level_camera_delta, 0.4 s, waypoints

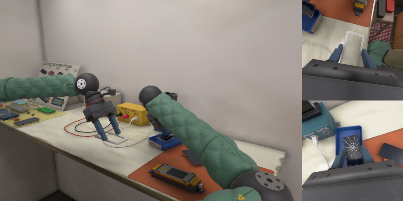R 77 381 932, 37 82 43, 75 1 -66, 49. L -147 347 830, 45 83 -33, -59 0 -81, 58. Camera 1297, 0 25 97, 100 0 0

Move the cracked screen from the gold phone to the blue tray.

R499502524500518500490 L500500500500500500490
